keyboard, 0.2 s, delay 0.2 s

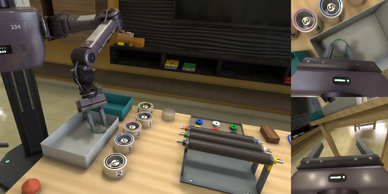R -569 619 626, 98 7 20, 19 21 -96, 110. L -173 492 687, 30 88 -37, -78 0 -63, 40. Camera 1283, 2 46 89, 100 -4 0

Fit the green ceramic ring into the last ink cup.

L> d3 r16 w1 z2
